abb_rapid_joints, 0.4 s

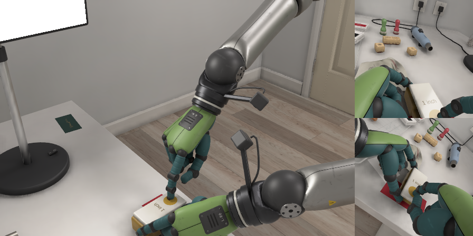R joints 70 -3 -98 32 77 -33 14, 712 54 47, -1 1 -100, 87 49 -1, 0, tips 33 78 95, 29 110 121, 5 40 64, -10 38 59, -22 38 55. L joints 43 12 -40 39 41 -10 55, 777 134 25, 42 -66 -62, -87 -48 -9, 56, tips 15 0 125, 15 -97 126, 6 -45 63, -10 -42 56, -22 -42 51. Camera 845 637 531, -16 -85 -50, -98 19 -2
T_ROB_R: MoveAbsJ [70.0,-3.1,-98.1,32.4,77.0,-33.5,13.9], vmax, fine, tool0;
T_ROB_R: g_MoveTo 0.0;
T_ROB_R: Set_thumb [32.8,78.0,94.7];
T_ROB_R: Set_index [28.7,109.6,120.8];
T_ROB_R: Set_middle [5.4,40.1,64.2];
T_ROB_R: Set_ring [-10.1,37.8,58.9];
T_ROB_R: Set_little [-21.8,37.7,54.8];
T_ROB_L: MoveAbsJ [43.0,11.9,-40.3,38.6,40.6,-9.6,55.0], vmax, fine, tool0;
T_ROB_L: g_MoveTo 55.7;
T_ROB_L: Set_thumb [14.9,0.1,125.2];
T_ROB_L: Set_index [14.7,-96.6,126.2];
T_ROB_L: Set_middle [6.3,-44.5,62.8];
T_ROB_L: Set_ring [-10.1,-42.3,56.1];
T_ROB_L: Set_little [-21.8,-41.6,50.8];

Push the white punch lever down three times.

T_ROB_R: MoveAbsJ [70.8,-4.3,-97.6,30.8,77.9,-37.9,12.6], vmax, fine, tool0;
T_ROB_R: Set_thumb [33.1,77.9,94.7];
T_ROB_R: Set_index [28.5,105.4,122.4];
T_ROB_R: Set_middle [5.4,40.1,64.1];
T_ROB_R: Set_ring [-10.1,37.0,59.5];
T_ROB_R: Set_little [-21.5,37.7,54.7];
T_ROB_L: MoveAbsJ [43.0,12.0,-40.4,39.0,40.7,-9.7,54.9], vmax, fine, tool0;
T_ROB_L: g_MoveTo 41.2;
T_ROB_L: Set_thumb [15.5,-20.3,125.1];
T_ROB_L: Set_index [15.9,-75.4,128.4];
T_ROB_L: Set_middle [6.3,-44.5,62.7];
T_ROB_L: Set_ring [-10.2,-42.9,55.9];
T_ROB_L: Set_little [-21.4,-41.6,50.8];
